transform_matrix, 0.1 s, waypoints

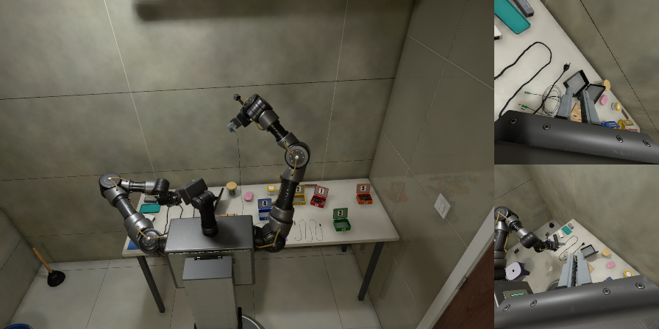R 478 -97 1563, 40 59 -70, 85 -52 5, 5. L 530 231 1068, 73 -15 -67, 32 -79 52, 16. Base. Camera -799 -166 2318, 79 0 -61, -3 -100 -4
right matrix: 0.332 0.853 0.403 0.478 0.615 -0.520 0.593 -0.097 0.715 0.051 -0.697 1.563; gripper: 0.005
left matrix: 0.607 0.321 0.727 0.530 0.594 -0.791 -0.147 0.231 0.528 0.521 -0.671 1.068; gripper: 0.016
base: 0.000 0.000 0.000

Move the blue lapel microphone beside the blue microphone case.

right matrix: 0.206 0.915 0.347 0.522 0.698 -0.386 0.603 -0.102 0.686 0.118 -0.718 1.520; gripper: 0.000
left matrix: 0.611 0.323 0.723 0.531 0.592 -0.792 -0.147 0.232 0.525 0.518 -0.675 1.067
